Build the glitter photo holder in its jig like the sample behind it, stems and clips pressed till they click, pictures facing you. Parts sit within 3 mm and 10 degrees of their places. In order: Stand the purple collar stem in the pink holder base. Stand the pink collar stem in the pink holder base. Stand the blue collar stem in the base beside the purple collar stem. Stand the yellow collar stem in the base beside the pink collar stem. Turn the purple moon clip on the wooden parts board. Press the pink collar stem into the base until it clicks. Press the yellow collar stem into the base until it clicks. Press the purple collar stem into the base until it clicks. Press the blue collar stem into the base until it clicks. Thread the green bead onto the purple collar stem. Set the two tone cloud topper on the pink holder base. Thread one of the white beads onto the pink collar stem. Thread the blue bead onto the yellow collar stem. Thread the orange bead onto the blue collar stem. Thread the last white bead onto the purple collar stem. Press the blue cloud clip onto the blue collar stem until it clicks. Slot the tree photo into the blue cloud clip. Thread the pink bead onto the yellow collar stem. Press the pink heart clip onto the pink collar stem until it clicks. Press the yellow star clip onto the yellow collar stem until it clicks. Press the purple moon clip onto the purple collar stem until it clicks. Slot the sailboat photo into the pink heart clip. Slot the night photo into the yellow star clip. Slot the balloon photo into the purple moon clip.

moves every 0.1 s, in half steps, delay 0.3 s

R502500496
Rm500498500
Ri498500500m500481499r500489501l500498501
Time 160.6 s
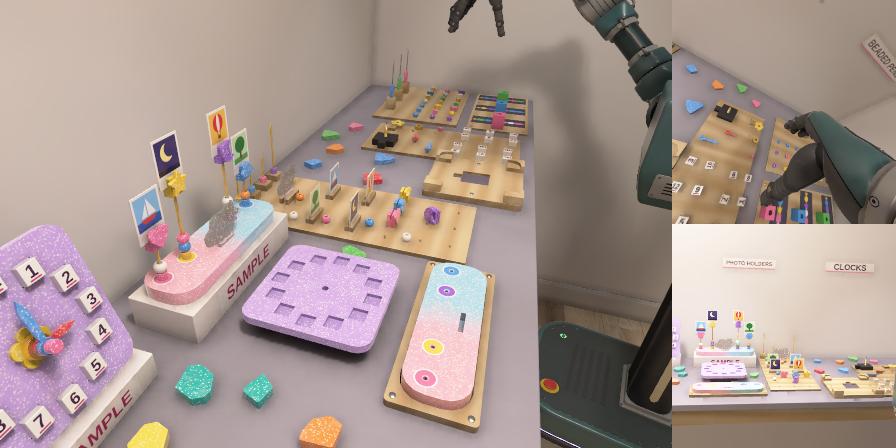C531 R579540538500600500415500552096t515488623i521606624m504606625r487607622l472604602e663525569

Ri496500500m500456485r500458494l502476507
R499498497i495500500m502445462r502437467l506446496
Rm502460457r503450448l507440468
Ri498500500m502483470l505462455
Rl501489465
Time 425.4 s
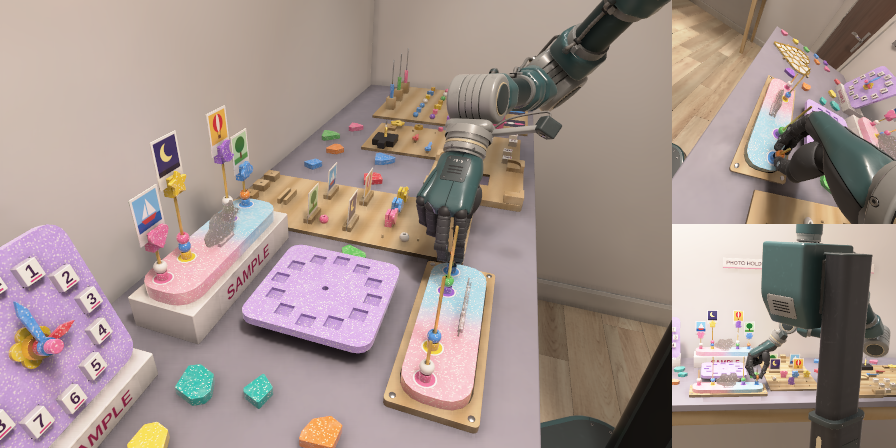C531 R542594385506600494450498414007t514536624i524557626m506559625r490543556l478542551e601553472

hold
Rt500506499m500496499
R502498500t500502500i500499500m500499500
R502496500t500499500i500501500m500501500
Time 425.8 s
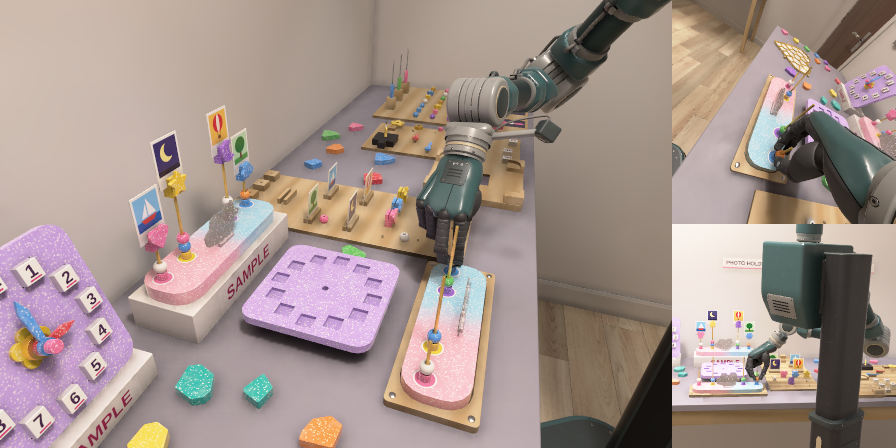C531 R542595385506600494450498414007t514536624i524557626m506559625r490543556l478542551e602553472

R502494500i500501500
R502492498t500498499i500502499m500502499
R502490498t500497500i500502500m500502500
R504486497t500494500i500507500m500506500r500499501l500499501
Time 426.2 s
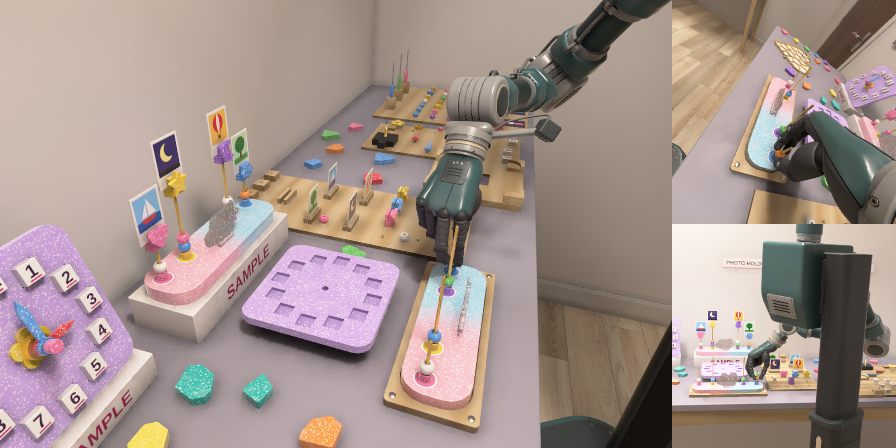C531 R542594385506600494449498414009t515535624i524558626m506561626r490543556l478542551e602553472

R504468497m500504500r500499502l500500503
R502450498r500498506l501498505
R502436500t501498500r500499504l500499503
R500434502r500499507l501498505
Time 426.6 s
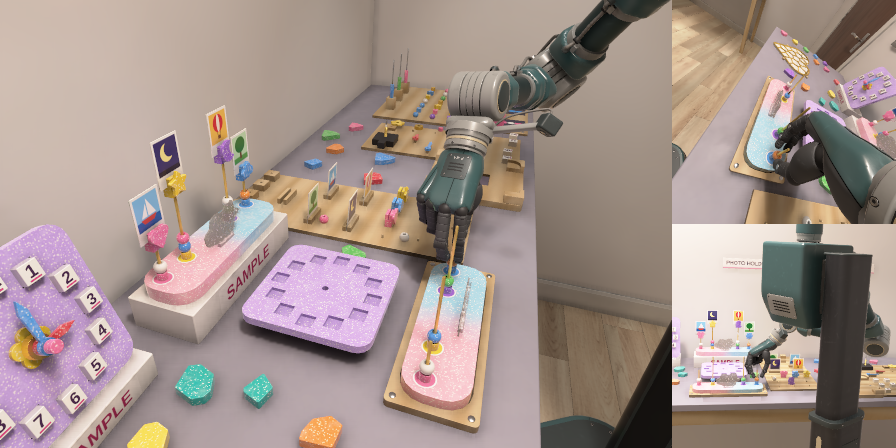C531 R542593385506600494449498414015t514532624i524561626m506563625r490543556l478542551e601552473

R489458520
R477490543r500499503
R470518560r500500502l500500501e512468534
R465528565r500500501l500500501e516470532
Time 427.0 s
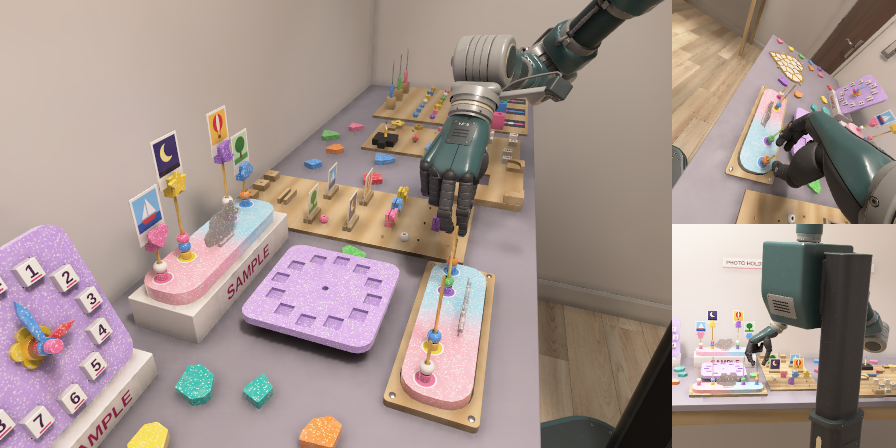C531 R541579386506600494450498414022t515528624i524566626m506566625r490541563l478539557e597550474

R465536565
R466536563502498500500
R473534552
R479528540
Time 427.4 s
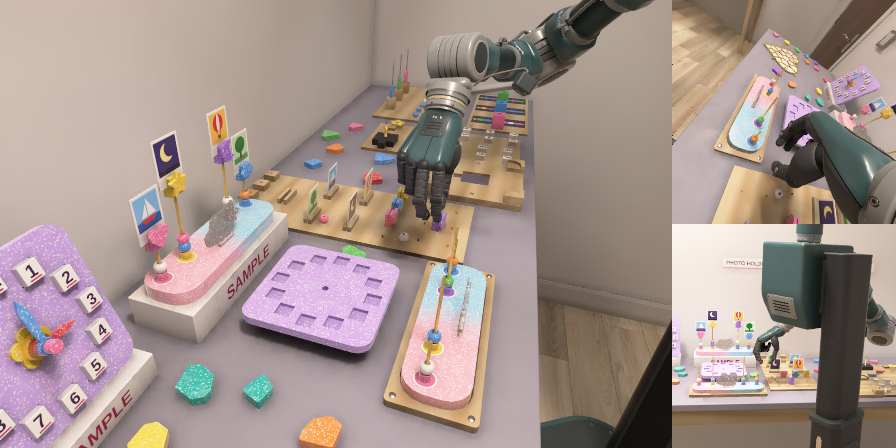C531 R534583398506600494449498414023t515528624i524566626m506566625r490540566l478539559e598544481

R487522529
R491518520
R496514511
R497512505
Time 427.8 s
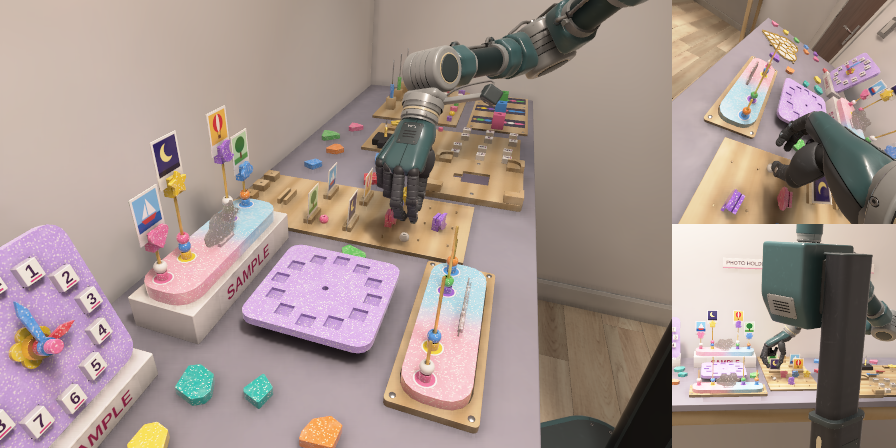C531 R528590409507600495450499413023t515528624i524566626m506566625r490540566l478539560e599540484

hold
hold
hold
hold
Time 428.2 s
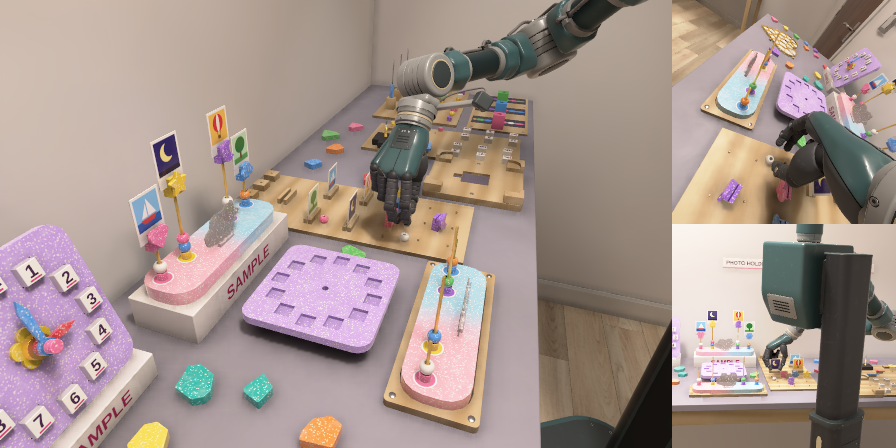C531 R527593412507600495450499413023t515528624i524566626m506566625r490540566l478539560e599539484

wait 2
R502514500
R504528499
R504538499
R504538497
R504530497
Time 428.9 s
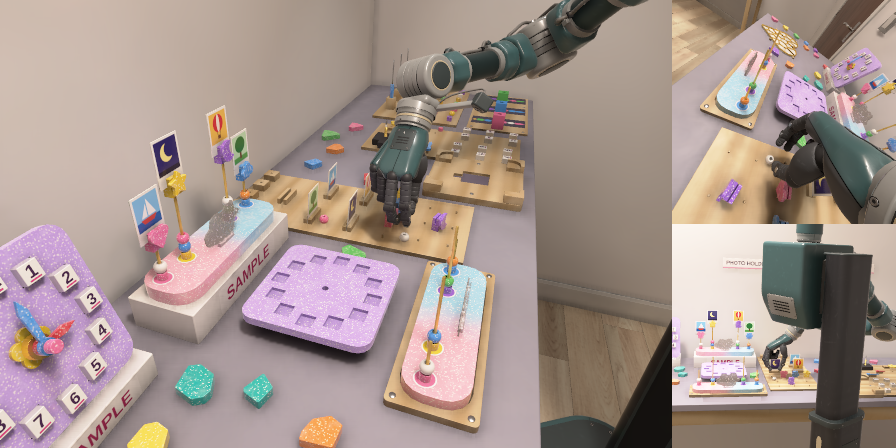C531 R527594412506600495450499413023t515528624i524566626m506566625r490540566l478539560e599540484

R502518498500502500500
hold
hold
hold
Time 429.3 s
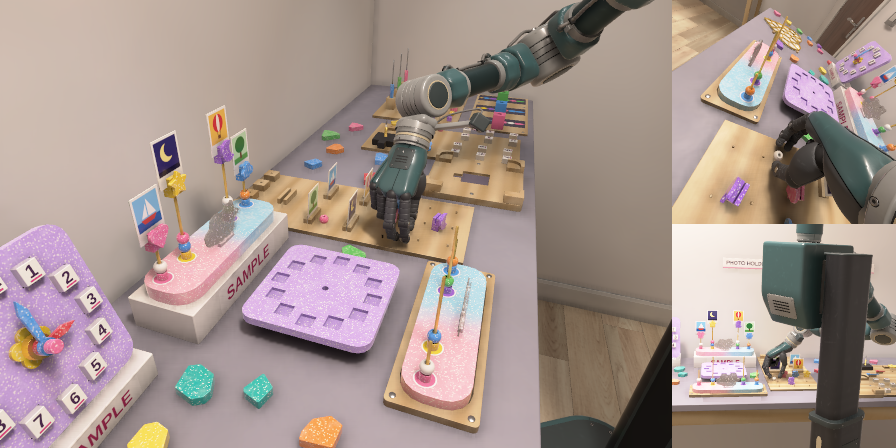C531 R527602411507600495450499413023t515528624i524566626m506566625r490540566l478539560e600543482

Rt500503501i500494500m500495501
Rm500495501
Rt500504500i500494500m500495500
Rt500506500i500494500m500494500
Ri500494500m500494500
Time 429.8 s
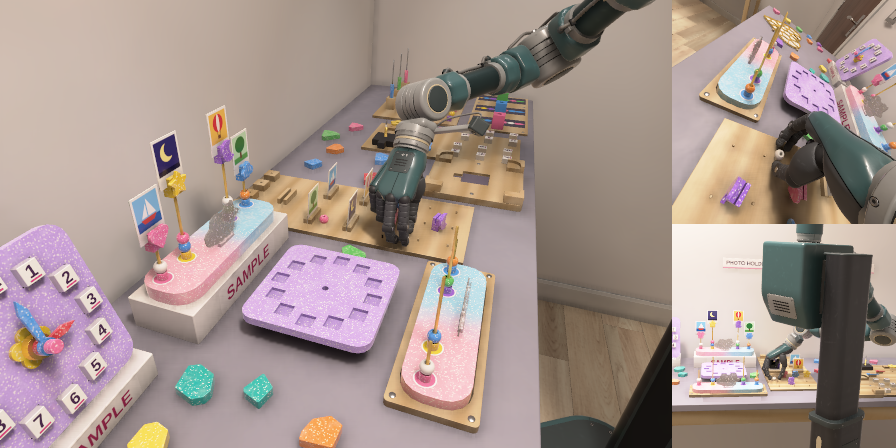C531 R527603411507600495449499414021t515529624i524564626m506565625r490540566l478539560e601543482

Rt500505500i499493500m500494500
Rt500503499i499497499m500498499
Rt500508497i499497498m500497497r500500498l501500498
Rt501511496i499497498m500497497r500500497
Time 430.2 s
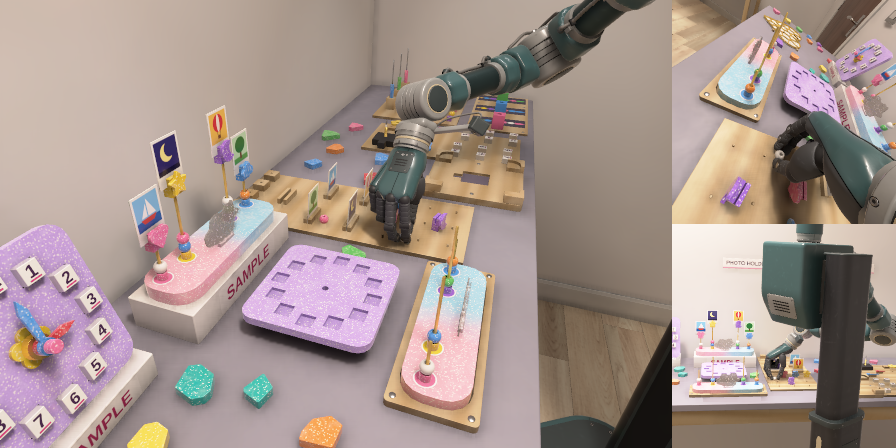C531 R527603411507600495449499414009t515533625i524557626m506558626r490540566l478539560e601543482

Rl501500497
Rt501510497i499494498m500495498r500500497
Rr500500497l501500497
hold
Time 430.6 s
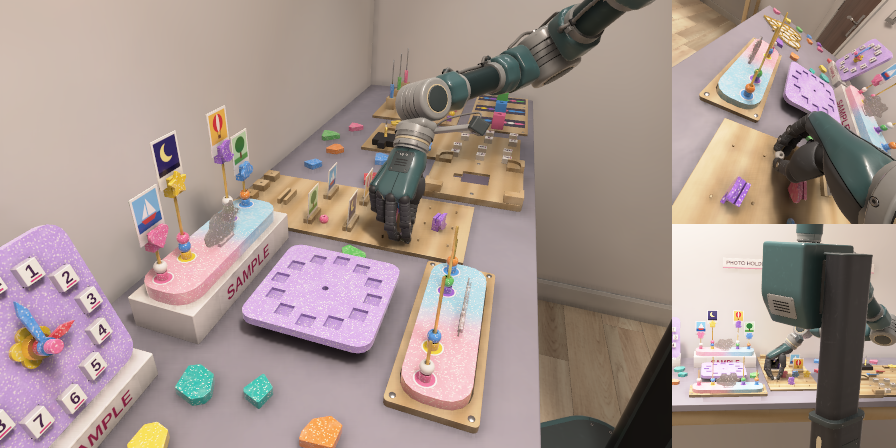C531 R527603412507600495449499414007t515534624i524556626m506557625r490540564l479539558e601543482

Rr500500497l500500498
Rl500500498
R502496498
R502492498r500501498l500501498
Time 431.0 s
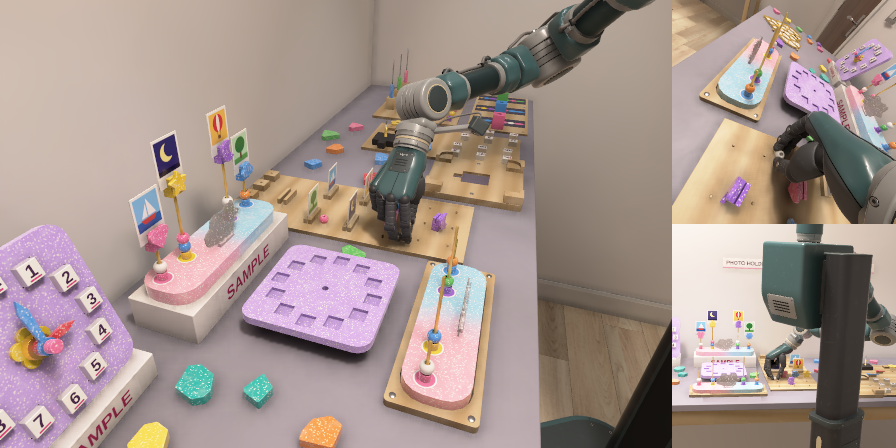C531 R527603411507600495449499414006t515535624i525556626m506557625r490540561l479539555e601543482

R502482500
R502472500
R506460489r499501499l500501499
R511446468
R515436449e486506492
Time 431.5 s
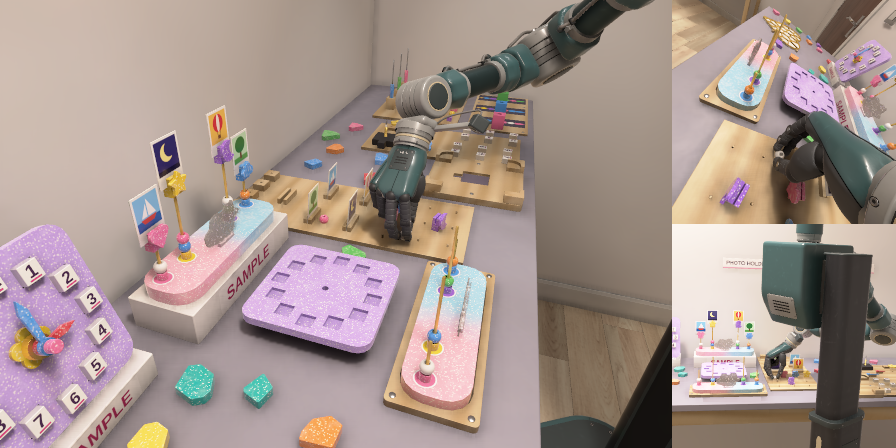C531 R527601411507600495449499414006t515535624i525556626m506557625r490541558l479540552e600543482

R517430434r500501499l500501499
R519430426
R521432423498500500500
R523434421
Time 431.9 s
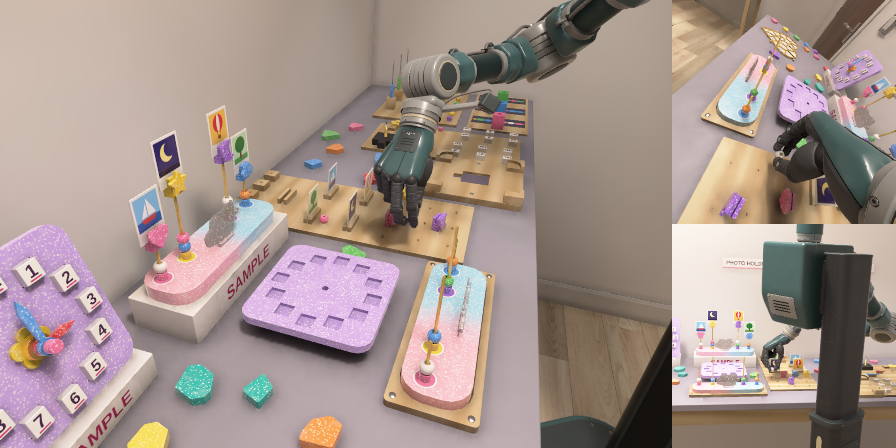C531 R529591406506600495449499414006t515535624i525556626m506557625r490542557l478541551e598542483

R523438421
R521448425
R519460436
R515476449498500500500
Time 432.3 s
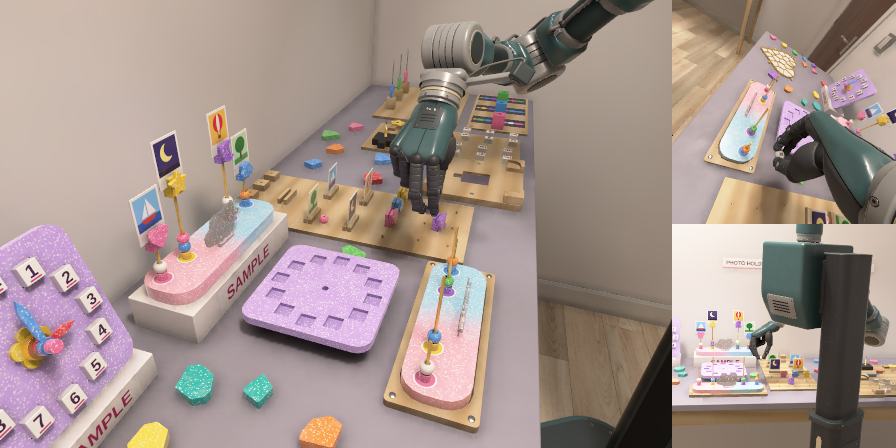C531 R532576390506600494450498414006t515535624i525556626m506557625r490542556l478542551e591546476

R511490461
R507502472
R505510485
R505512493
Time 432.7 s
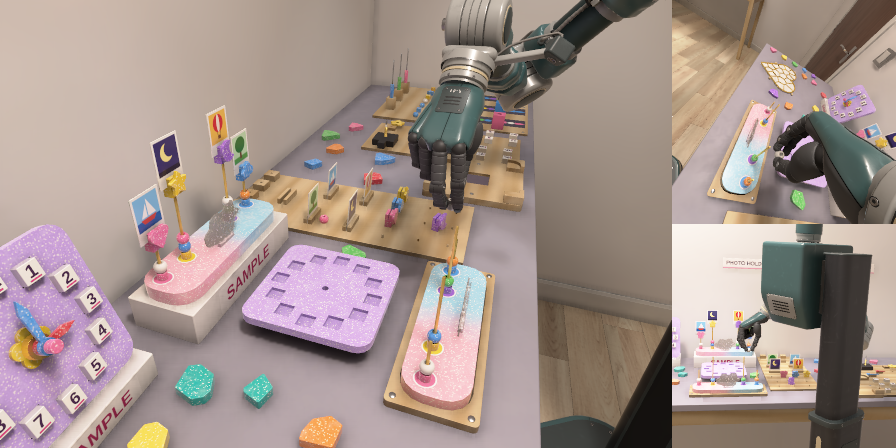C531 R536568378506600494450498414006t515535624i525556626m506557625r490542556l478542551e583551466

hold
hold
hold
hold
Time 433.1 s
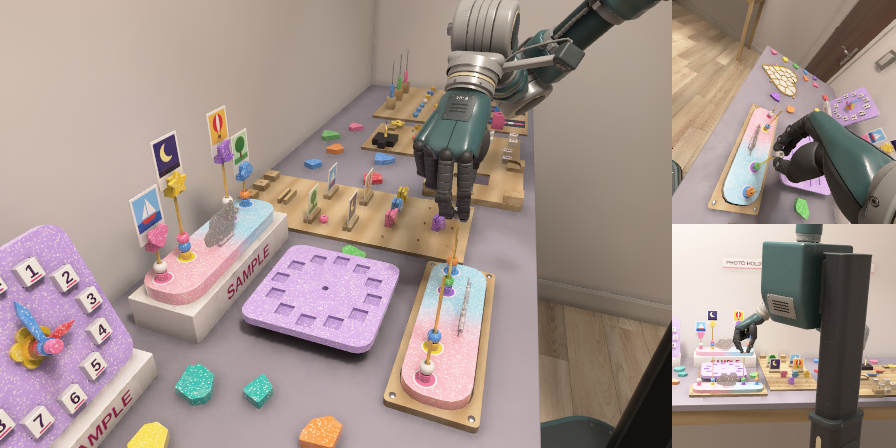C531 R537569373506600494450498414006t515535624i525556626m506557625r490542556l478542551e582553464

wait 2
R502504498
R504508497
R504508497
R502506500
R502506500
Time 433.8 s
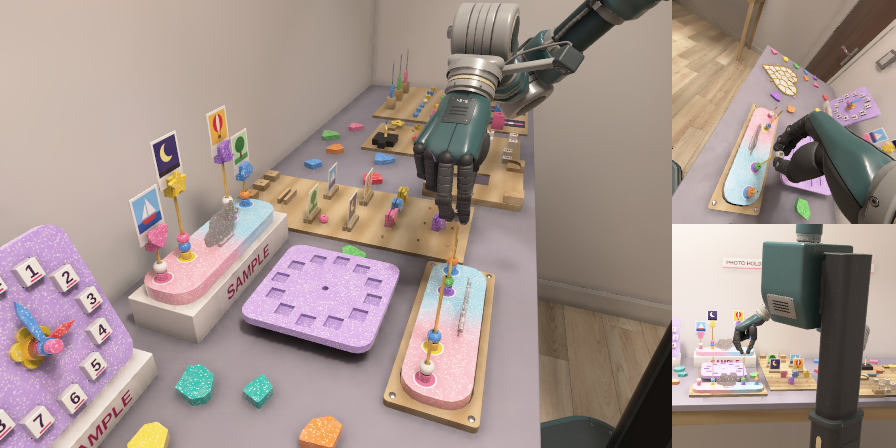C531 R537570373506600493450497414006t515535624i525556626m506557625r490542556l478542551e582553464

R502506500
R502504498e508504499
R502504498
hold
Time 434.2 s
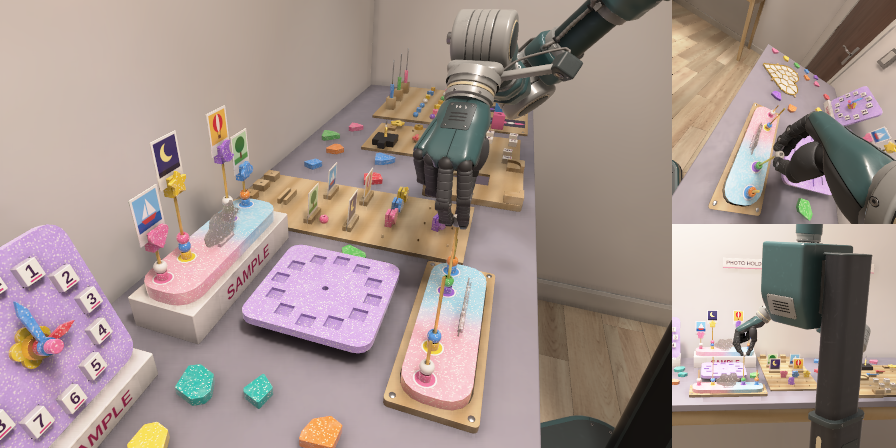C531 R537571373506600493450497414006t515535624i525556626m506557625r490542556l478542551e583554464

hold
hold
R502518500
R502536500
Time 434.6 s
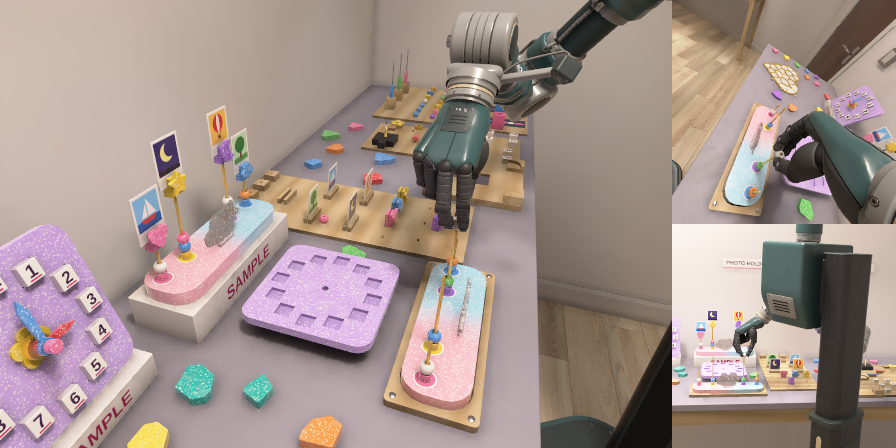C531 R537572373506600493450497414006t515535624i525556626m506557625r490542556l478542551e584554463

R504550499
R502556498
R502562498t502510498i498494498m500495499r500501500
R502558500
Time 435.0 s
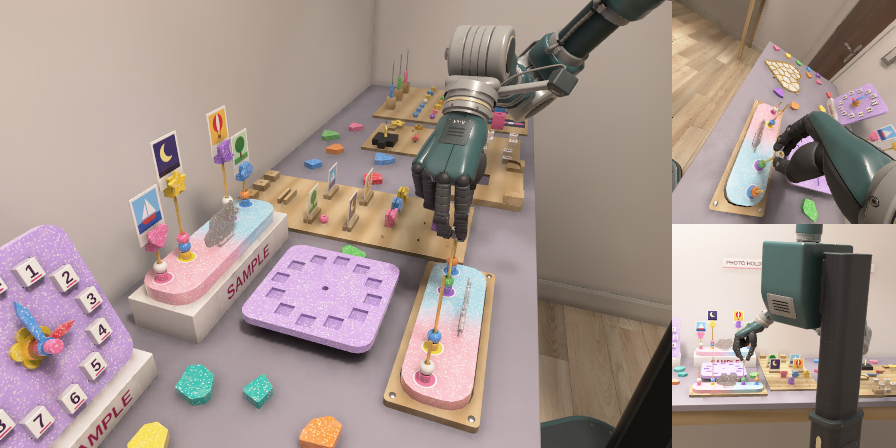C531 R537576373506600493450498414006t515535624i525556626m506557625r490542556l478542551e586555464

R502542500
R502526500
R502512500
hold
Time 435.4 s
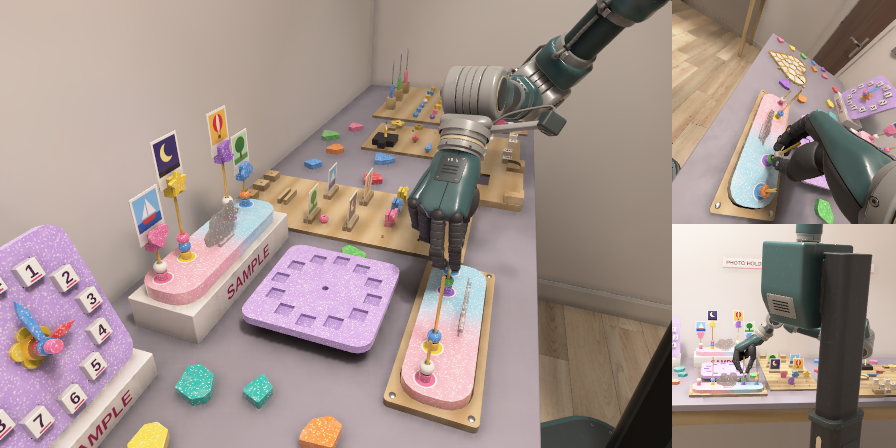C531 R537589373506600493450498414006t516535625i524556626m507557626r490543556l478542550e591556464

hold
R502498498t500507498i499495498m500496498
R502496498t500502499i500498499m500499499
R502494498t500499500i500501500m500501500
R502492500t500499500i500502500m500501500
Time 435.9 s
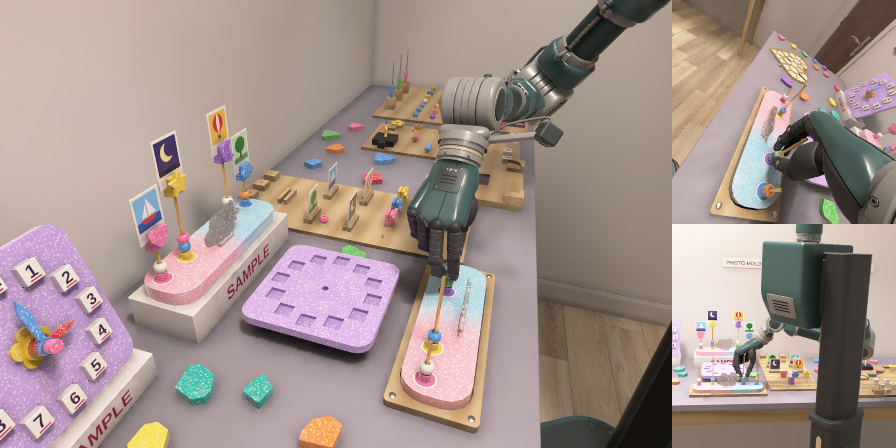C531 R537592373506600493450497414006t517535625i524556626m507557626r490543556l478542550e592557464

R498488502500504500500t500499500i499502500m500502500
R491486508500510500500t500498500i500502500m500503500
R482482515500516502500t500495500i500506500m500506500r500499501l500499501
R476480525500522502500t499491500i500510500m500510500r500500503l501497503
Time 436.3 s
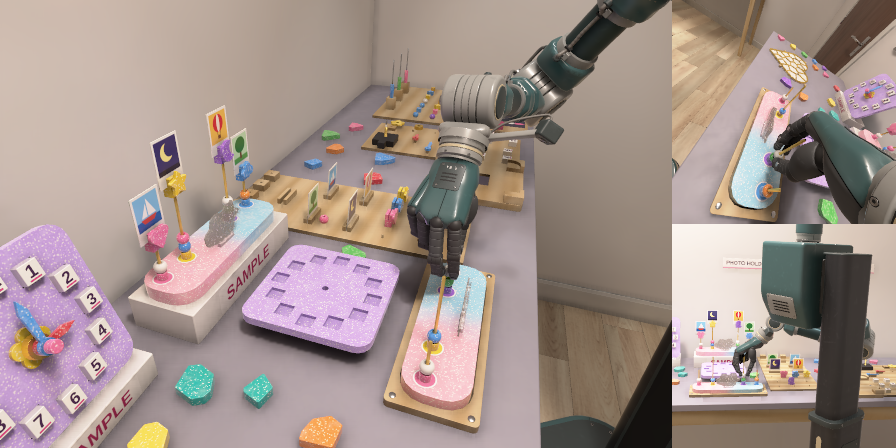C531 R537591373506600493449497414010t516533625i525558626m507559626r490543556l478542550e592557464

R468480536500530502500t499493499m500507499r500498506l500499504
R462482547500536502500t499496499r500499503l500499503
R463484553502536502500r500497504l501500505e520500509
R467486555502536502500r500498503e522500508
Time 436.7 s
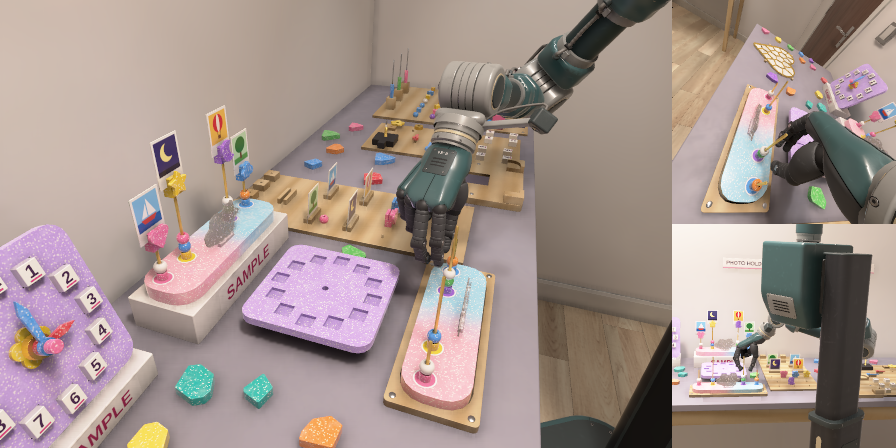C531 R532587377505600493438497421024t516527625i524566626m507567626r490542558l478540553e592556465

R471490556502538502500r500499503l501500504
R474492559502538502500r500500502l500500502
R480494562502538502500
R485496564502536502500t500501500r500501501
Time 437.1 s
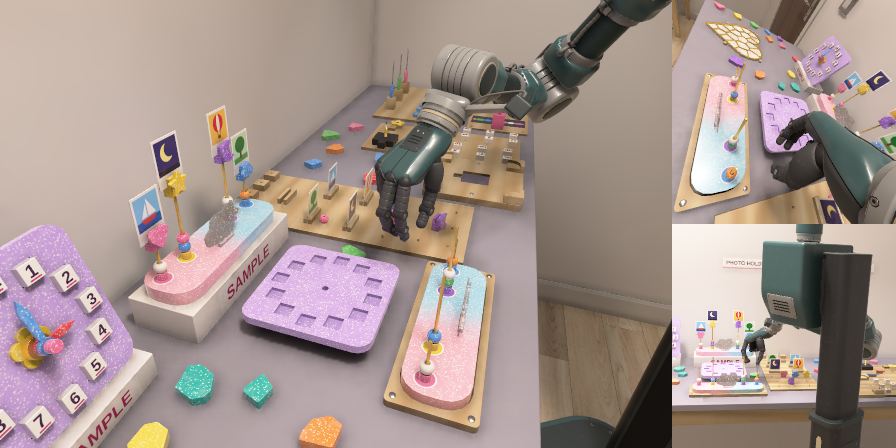C531 R524584389502600492420497440029t515525624i524569626m507568625r490539564l479539558e596556466

R491498565502536502500r500501501
R495500566504538501500
R501502565504538501500
R505504564502538502500
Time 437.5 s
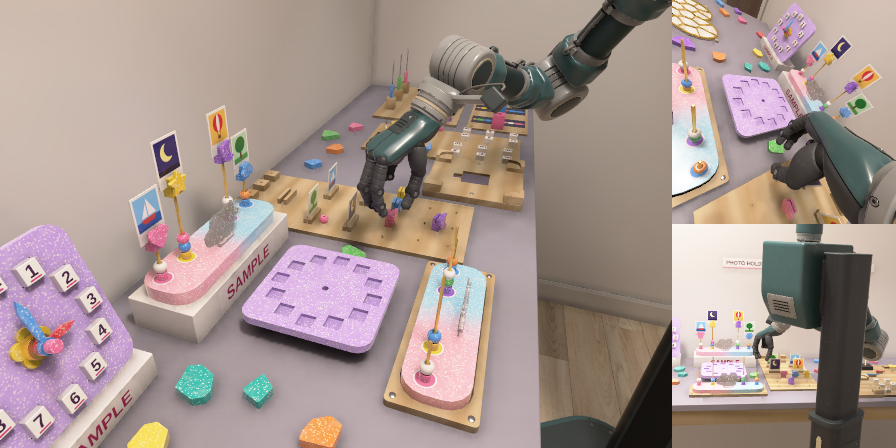C531 R519583402499600493407497464028t515525624i524569626m507568625r490540565l479539559e601555468

R509506565502536502500
R515508564504536501500
R519512562504536499500
R522514557502536500500
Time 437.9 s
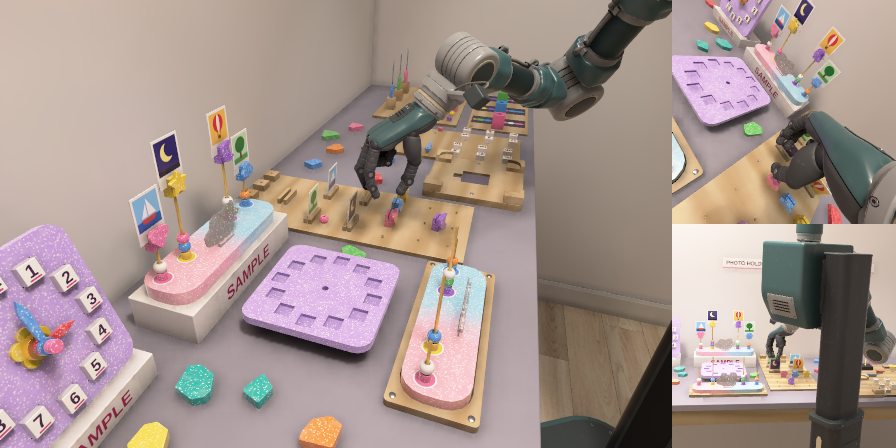C531 R519584417497600495400497491028t515526624i524569626m507568625r490540566l479539559e609556469

R523514549502530500500
R521514537504524501500
R517516525504518501500
R513516518502514500500
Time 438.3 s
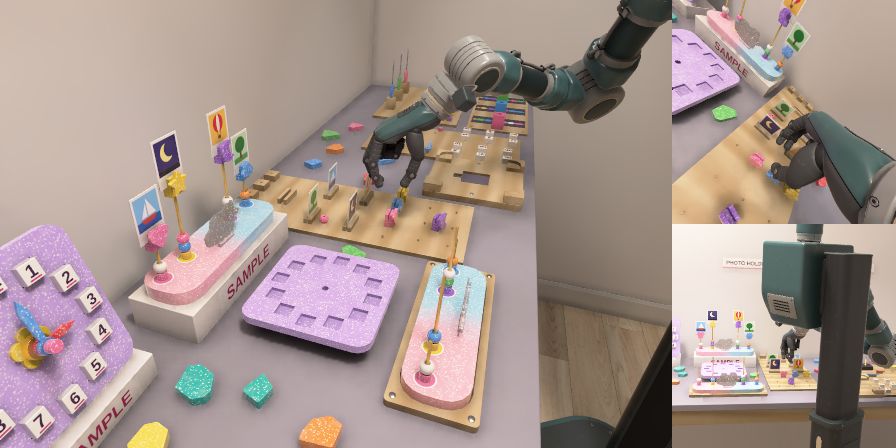C531 R523587430497600497402497517028t515526624i524569626m507568625r490540566l479539559e618557468

R508516511502510500500
R505514505500506500500
hold
hold
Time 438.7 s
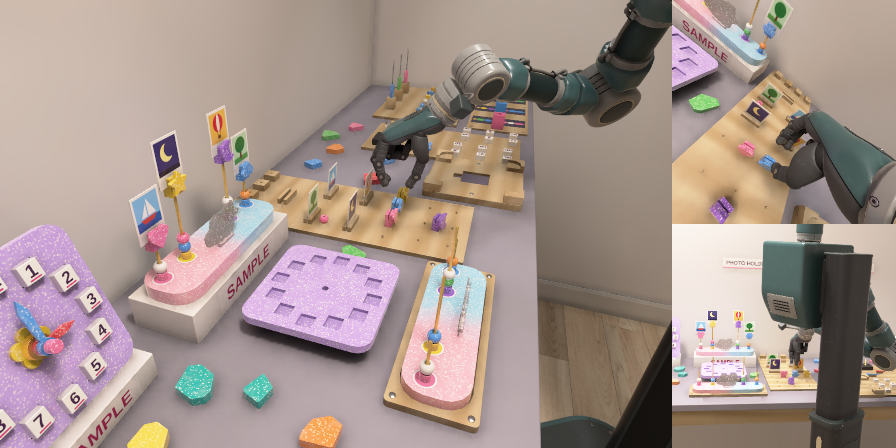C531 R526590435496600499404497528028t515526624i524569626m507568625r490540566l479539559e624558466

hold
hold
R502500498
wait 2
R501514496500504500500
R503528495500506502500
R503538495500506502500
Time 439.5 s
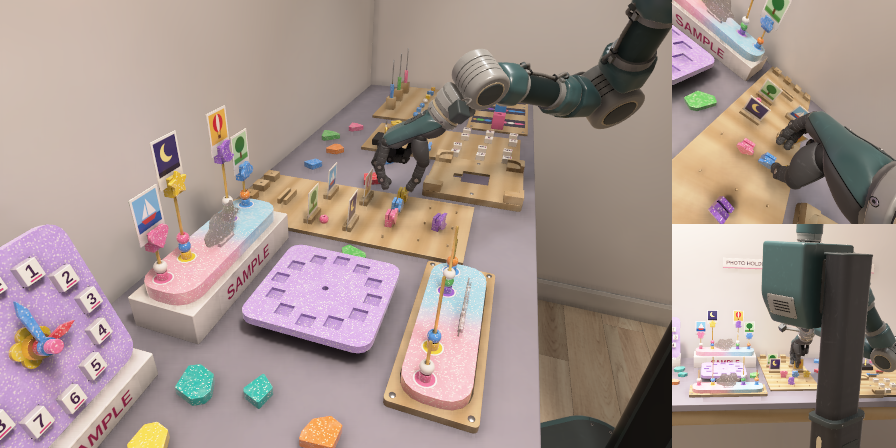C531 R526592436496600499405497531028t515526624i524569626m507568625r490540566l479539559e626558465

R501540496
R502530498500502500500
R502518498
hold
